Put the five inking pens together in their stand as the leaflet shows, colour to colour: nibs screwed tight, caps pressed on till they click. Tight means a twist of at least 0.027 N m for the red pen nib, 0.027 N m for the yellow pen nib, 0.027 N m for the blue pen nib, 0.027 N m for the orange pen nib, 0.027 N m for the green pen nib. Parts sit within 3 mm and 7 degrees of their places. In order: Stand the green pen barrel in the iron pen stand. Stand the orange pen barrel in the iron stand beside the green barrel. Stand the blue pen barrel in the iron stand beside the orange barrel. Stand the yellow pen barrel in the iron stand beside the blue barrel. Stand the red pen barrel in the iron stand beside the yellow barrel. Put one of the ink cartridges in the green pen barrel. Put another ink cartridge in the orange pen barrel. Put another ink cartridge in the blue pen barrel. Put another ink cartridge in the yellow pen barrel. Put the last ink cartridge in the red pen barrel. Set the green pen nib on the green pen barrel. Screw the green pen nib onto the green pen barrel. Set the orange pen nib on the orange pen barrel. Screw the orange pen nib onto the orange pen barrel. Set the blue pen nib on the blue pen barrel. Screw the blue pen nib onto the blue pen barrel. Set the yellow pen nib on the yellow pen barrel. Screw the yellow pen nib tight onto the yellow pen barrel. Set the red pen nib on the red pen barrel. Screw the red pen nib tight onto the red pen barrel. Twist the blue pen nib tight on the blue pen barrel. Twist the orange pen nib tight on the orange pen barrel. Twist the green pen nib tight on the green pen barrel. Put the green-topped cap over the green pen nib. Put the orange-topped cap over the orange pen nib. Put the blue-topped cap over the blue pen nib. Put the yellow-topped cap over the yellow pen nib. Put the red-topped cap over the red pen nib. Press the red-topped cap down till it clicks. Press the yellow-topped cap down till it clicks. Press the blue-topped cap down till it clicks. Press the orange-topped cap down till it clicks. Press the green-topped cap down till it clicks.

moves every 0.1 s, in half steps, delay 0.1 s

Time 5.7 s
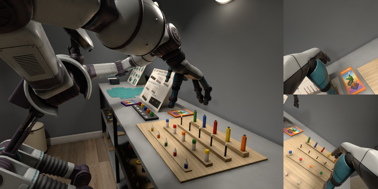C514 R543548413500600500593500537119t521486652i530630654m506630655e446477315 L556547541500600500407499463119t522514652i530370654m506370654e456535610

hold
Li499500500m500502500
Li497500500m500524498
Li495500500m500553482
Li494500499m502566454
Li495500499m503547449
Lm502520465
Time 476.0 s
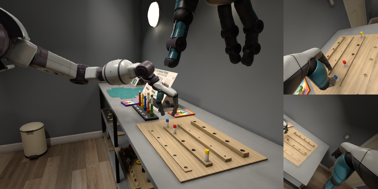C514 R529503326500600500593500537119t521486652i530630654m506630655e439451221 L533580469503600499402503520016t521468653i523417655m509446593e403535527

hold
hold
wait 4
L500512500
L498526500
L498538500e494510499
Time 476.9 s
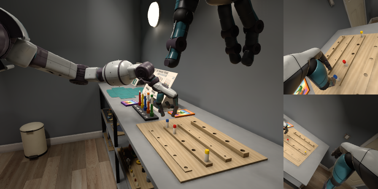C514 R528503326500600500593500537119t521486652i530630654m506630655e439451221 L533583469503600499402503520016t521468653i523417655m509446593e403536527

L500538500
L500532500
L500524500
L500514500
hold
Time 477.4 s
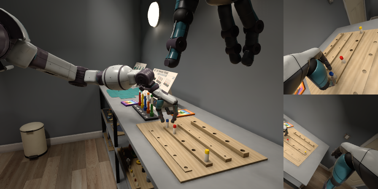C514 R529503326500600500593500537119t521486652i530630654m506630655e439451221 L532590469503600499402503520016t521468653i523417655m509446593e402539526

L500500500
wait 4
Lt500497500i500503500
Lt500495500i500505500
Li501505500
Lt500496500i501505500
Lt500497500i501505500
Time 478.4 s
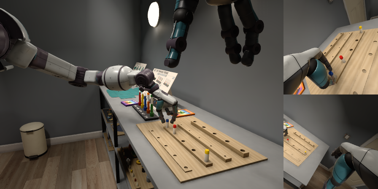C514 R529503326500600500593500537119t521486652i530630654m506630655e439451221 L532590469503600499402503520009t521463653i523421655m509446593e402539526

Lt500497500i500505500
Lt500496500i500505500
Lt500496500i501505500
Lt500500499i500501500
Lt500495499i501506498m500500498
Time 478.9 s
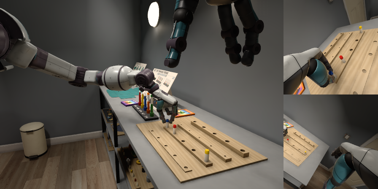C514 R529503326500600500593500537119t521486652i530630654m506630655e439451221 L532590469503600499402504520003t521460653i524427656m509446593e402539526

Lt501490497i502511496m500501496
Lt501486496i502513495
L500492500m500500496
L500478500t502486496i502513496m500500496
L499454504m500500496
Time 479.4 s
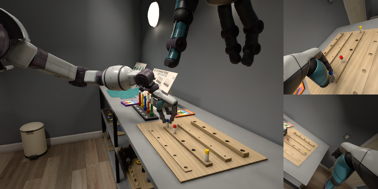C514 R529503327500600500593500537119t521486652i530630654m506630655e439451221 L532589469503600499402503520001t521459653i524429654m509446588e402538527

L497430508m500500496
L493412519
L485406536m500500496e486450526
L478412556500500500500e472448530
L474418573m500500497e461450533
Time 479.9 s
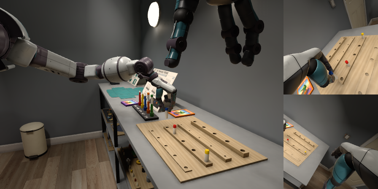C514 R529503326500600500593500537119t521486652i530630654m506630655e439451221 L530570475504600499402504520001t521459653i524429655m509446582e399528532

L469432583m500499498e454458530
L466440590e450460529
L467444592e448462525
L465452594e448466523
L465456596e449468521
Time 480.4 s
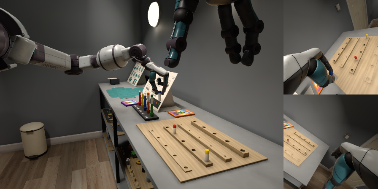C514 R529503327500600500593500537119t521486652i530630654m506630655e439451221 L523554496504600499402504520001t521459653i524429655m509445580e387519539

L462460600e449470519
L464462600e451472516
L464464602e454474512
L462474602e456478510
L462482604e460482509
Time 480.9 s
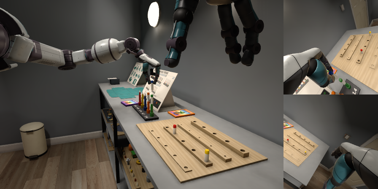C514 R529503326500600500593500537119t521486652i530630654m506630655e439450221 L513545521504600499402504520001t521459653i524429655m509445580e374512543

L464500598e463488507
L470516587e469494504
L477536565e473500502
L484550540
L491552519
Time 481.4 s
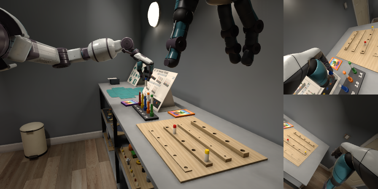C514 R528503327500600500593500537119t521486652i530630654m506630655e439451221 L506548542504600499402504520001t521459653i524429655m509445580e367511544

L499536508
L500524502
L500514500
L500508500500502500500
hold
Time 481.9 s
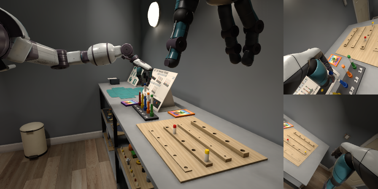C514 R529503326500600500593500537119t521486652i530630654m506630655e439451221 L505555544504600499402504520001t521459653i524429655m509445580e366513543

hold
hold
hold
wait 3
L500510502
L500522502
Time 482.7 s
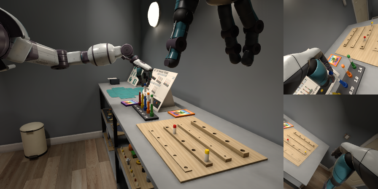C514 R529503326500600500593500537119t521486652i530630654m506630655e439451221 L505556544504600499402504521001t521459653i524429655m509445580e366513543

L500536502502500500500
L502542500
L502542500
L500538500
L498532500
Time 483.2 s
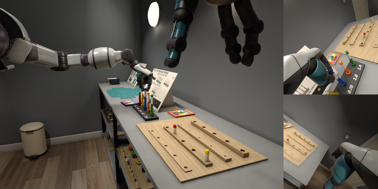C514 R529503327500600500593500537119t521486652i530630654m506630655e439451221 L505565544504600500402504521001t521459653i524429655m509445580e366516543

L500522500
L500512500t503486496m500499499
hold
hold
Lt501493498i501506498
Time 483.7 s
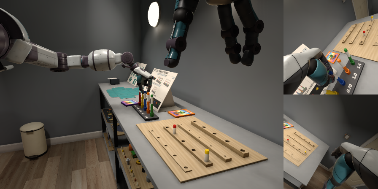C514 R528503326500600500593500537119t521486652i530630654m506630655e439451221 L505568544504600500402504521002t522459653i524429655m509444579e366517542

Lt499500500i500501500m500501501
Lt500501500i500499500
Lt500501500
Lt500501500i500499500
Lt500501500
Lt500505500i499495500
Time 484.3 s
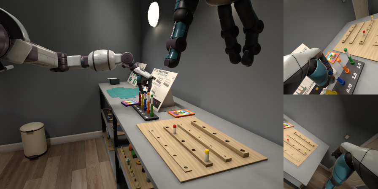C514 R529503327500600500593500537119t521486652i530630654m506630655e439451221 L505568544504600500402504521005t521461653i524427655m509445580e366517542

Lt500509500i498489499m500499504
Lt500507500m500501505
Lt500503500i499494500m500503507
Lt500499500m499501507
Lm499500506
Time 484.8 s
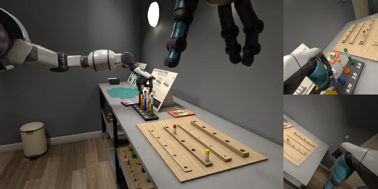C514 R529503326500600500593500537119t521486652i530630654m506630655e439451221 L505568544504600500402504521016t521468653i523416655m509447587e366517542

Lm500498505
Lm500500503
Lm500499502
Lm500500501
hold
L500498500
L500484500
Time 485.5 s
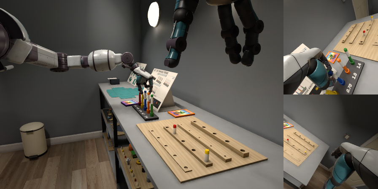C514 R529503326500600500593500537119t521486652i530630654m506630655e439451221 L505568544504600500402504521016t521467653i523416655m509446593e366517542

L500468500
L503452496
L506448485
L516456456e512486502
L526472425e522494499
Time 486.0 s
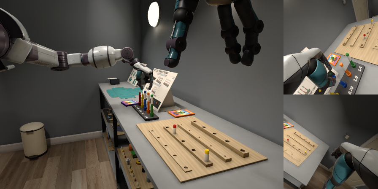C514 R528503327500600500593500537119t521486652i530630654m506630655e439451221 L507558541504600500402504521016t521467653i523416655m509446593e367514543

L536488402e533504496
L539498392
L539502388
L539502388
L539508388
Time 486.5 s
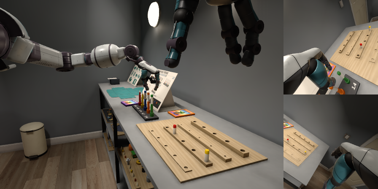C514 R529503326500600500593500537119t521486652i530630654m506630655e439450221 L516557514504600500402503521016t521467653i523416655m509446593e378518541

L539510390e557518483
L539510390e559518482
L539508390e563520478
L539514388498498500500e568526475
L539510388e571524471
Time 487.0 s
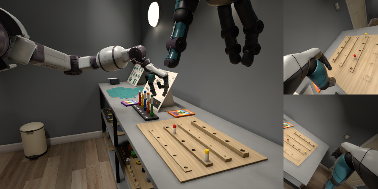C514 R529503326500600500593500537119t521486652i530630654m506630655e439450221 L525559487503600500402503521016t521467653i523416655m509446593e393523536

L539512388e571526465
L539512388e574526462
L539516390e574524458
L537518390
L539512390
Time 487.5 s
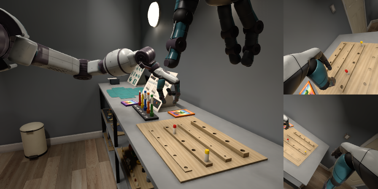C514 R529503326500600500593500537119t521486652i530630654m506630655e439450221 L535563459503600499402503520016t521467653i523416655m509446593e412529526

L537516388
L539516388e575520441
L539516390e573516439
L539518392e571516437
L537520390e570518431
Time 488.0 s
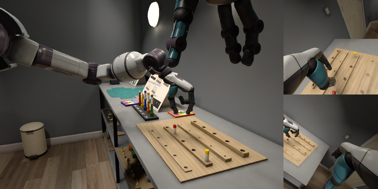C514 R529503326500600500593500537119t521486652i530630654m506630655e439450221 L545567431503600499402503520016t521467653i523416655m509446593e431534511

L539520390e567518426
L539522390e563516424
L537530394e559518421
L534532398e553518422
L530534413e542518431
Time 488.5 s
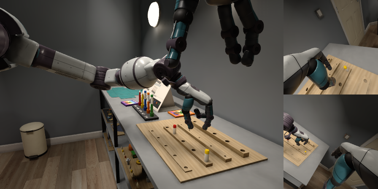C514 R529503326500600500593501537119t521486652i530630654m506630655e439450221 L554573404503600500402503520016t521467653i523416655m509446593e447538492

L523536433e530516444
L514532459
L507524479
L503518494
L500512498
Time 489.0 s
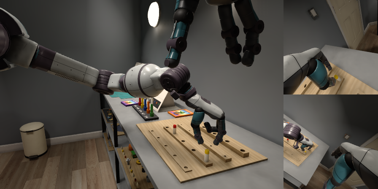C514 R529503326500600500593500537119t521486652i530630654m506630655e439450221 L558580394503600500402503520016t521467653i523416655m509446593e451542483

hold
L500502498
hold
hold
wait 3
L500512502
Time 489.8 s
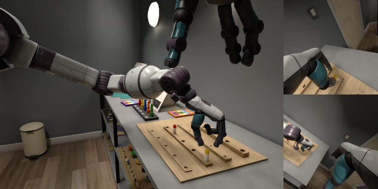C514 R529503327500600500593500537119t521486652i530630654m506630655e439450221 L558581393504600499402504520016t521467653i523416655m509446593e451542483

L500526502
L500538502
L500536500
L500532500
L500524500
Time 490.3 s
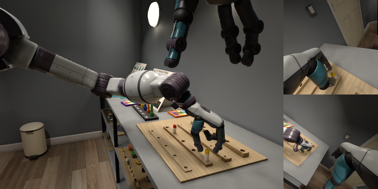C514 R529503327500600500593500537119t521486652i530630654m506630655e439451221 L558589394503600499402504520016t521467653i523416655m509446593e449546482

L500512500
hold
L500500500
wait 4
Lt500497500i500504500
Lt500496500i501505500
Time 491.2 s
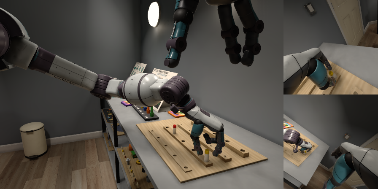C514 R529503326500600500593500537119t521486652i530630654m506630655e439450221 L558590394504600499402504520015t521467653i523417655m509446593e449547482

Lt500496500i501505500
Lt500496500i501505500
Lt500497500i500505500
Lt500497500i500505500
Lt500496500i501505500
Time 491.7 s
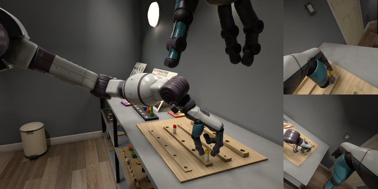C514 R529503326500600500593500537119t521486652i530630654m506630655e439450221 L558590394504600499402504520005t522461653i524425655m509446593e449547482

Lt500496500i501505500
Lt500501500i500502500
Lt500496499i500505498m500500499
Lt501490497i502510496m500500496
Lt501485495i502513495
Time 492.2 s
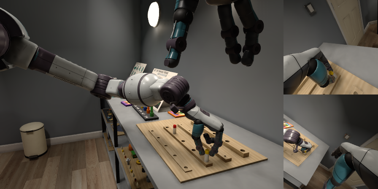C514 R529503326500600500593500537119t521486652i530630654m506630655e439450221 L558590394504600499402504520002t521460653i524429654m509446591e449547482

L500492500t502486496m500500496
L500474500t501491498i501508498m500500496
L496454512t502495499i501504499m500500496e506474517
L488438533m500500496
L478434560i501506498m500500496
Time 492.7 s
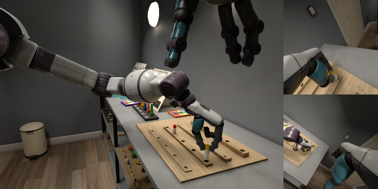C514 R529503326500600500593500537119t521486652i530630654m506630655e439451221 L557582396504600500402504520001t521459653i524428655m509446585e449543485

L471438583m500500496
L466448600500500502500t501493498i501508498m500500496e457472579
L463456606t501491497i501509497m500499497e449472582
L463460608t501489497i501510497e443474579
L463464608t502488497i502511496m500499499e439476575
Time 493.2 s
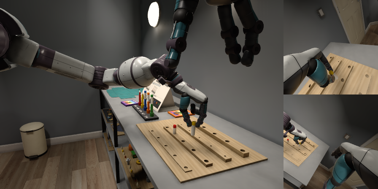C514 R529503327500600500593500537119t521486652i530630654m506630655e439451221 L549569420504600499402504520001t521459653i524429655m509445579e438536504

L461468608t502487496i502512496e436476572
L461470610e432474568
L461470610e431474563
L463472610e429474561
L463476610t502492498i501508497e430474557
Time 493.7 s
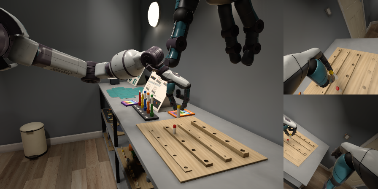C514 R528503327500600500593500537119t521486652i530630654m506630655e439451221 L539562447504600499402504520001t521458652i524429655m509444579e420530520

L463474610t502490498i501510497
L461474610t502495499i501505499
L461476610
L461476612
L461476610m500500501e428468539
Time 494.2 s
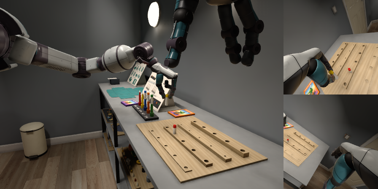C514 R528503326500600500593500537119t521486652i530630654m506630655e439451221 L529555475504600499402504520002t522458653i524428655m509444579e402524532

L461478610e429466535
L461478610
L461478612
L461480612i501507498
L461482612
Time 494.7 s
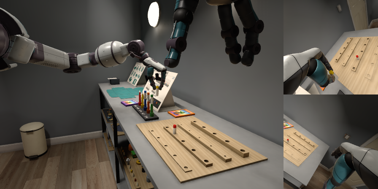C514 R529503326500600500593500537119t521486652i530630654m506630655e439451221 L520550503504600499402504520002t522458653i524428655m509444580e384517540

L461484610e445474517
L461486612t501493498i501508497m500500499e447474515
L463486612t501491498i501509497e452476512
L461488612t502489497i501510497
L461492612t502488496i502511496
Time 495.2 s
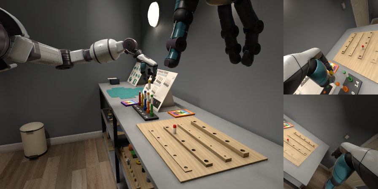C514 R529503326500600500593500537119t521486652i530630654m506630655e439451221 L510546531504600499402504520002t522458653i524429655m509444579e371512543

L461500612t502487496i502512496
L463506608
L467520594i502512496
L474534573
L484540546e490502501
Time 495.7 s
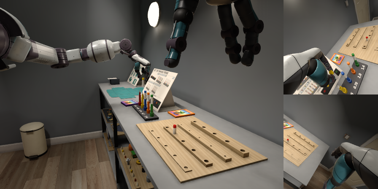C514 R528503327500600500593500537119t521486652i530630654m506630655e439451221 L501549556504600499402504520001t522458653i524429655m509444579e365511544

L493534523
L497524508t502492498i501508498
L500516500t501495499i500504499
hold
L500504500t501495499i501505498m500500501
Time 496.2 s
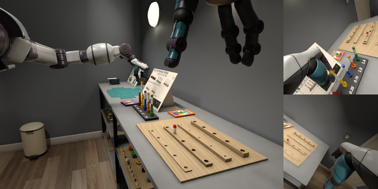C514 R529503326500600500593500537119t521486652i530630654m506630655e439451221 L500555559503600499402504520002t522459653i524428655m509444579e364512543

hold
hold
hold
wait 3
L502510500504500501500
L504522501508500501500
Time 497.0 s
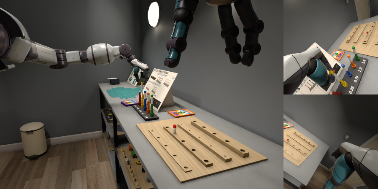C514 R529503326500600500593500537119t521486652i530630654m506630655e439451221 L500555559503600499402504520002t522459653i524428655m509444580e364512543

L502536500
L502540500
L500542500
L500538500
L500530500
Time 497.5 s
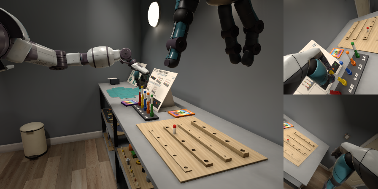C514 R529503326500600500593500537119t521486652i530630654m506630655e439451221 L500564559503600503402502520002t522459653i524428655m509444580e364515543

L500522500
hold
L500504500
hold
hold
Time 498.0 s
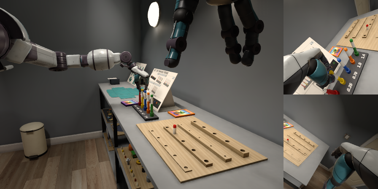C514 R529503326500600500593500537119t521486652i530630654m506630655e439451221 L501568559503600503402502520002t522459653i524428655m509444580e364516543

Lt500497499i500502499
Lt500501500i500501500
Li500499500
Lt500501500
Lt500501500i500499500
Li500499500
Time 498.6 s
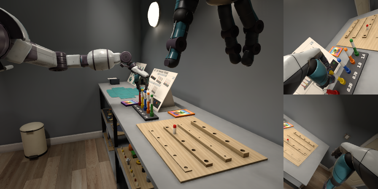C514 R529503326500600500593500537119t521486652i530630654m506630655e439451221 L501568559503600503402502520005t522460653i524427655m509444580e364516543

Lt500505500i499495500m500500501
Lt500508500i499491500m500502504
Lt500506500i499492500m500501504
Li499495500m500501509
hold
